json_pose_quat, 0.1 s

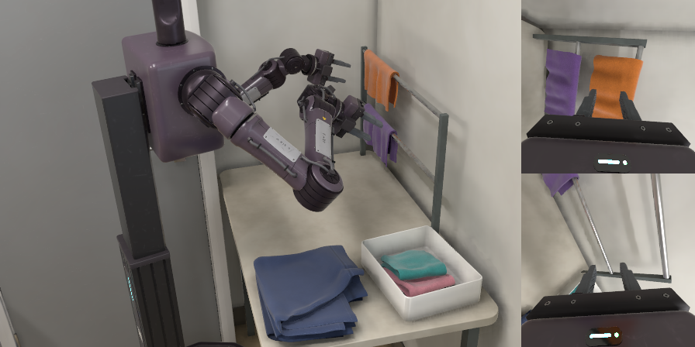R 566 -131 351, 80 -22 -56, 45 -38 81, 43. L 698 236 392, 93 -2 -37, 37 -1 93, 43. Base. Camera -344 -1450 1081, 34 81 -47, 91 -42 -7
{"right": {"position": [0.566, -0.131, 0.351], "rotation": [0.336, 0.763, 0.443, 0.330], "gripper": 0.043}, "left": {"position": [0.698, 0.236, 0.392], "rotation": [0.402, 0.592, 0.579, 0.391], "gripper": 0.043}, "base": [0.000, 0.000, 0.000]}

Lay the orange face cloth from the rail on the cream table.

{"right": {"position": [0.575, -0.106, 0.367], "rotation": [0.351, 0.739, 0.467, 0.337]}, "left": {"position": [0.706, 0.239, 0.396], "rotation": [0.405, 0.590, 0.577, 0.394]}}
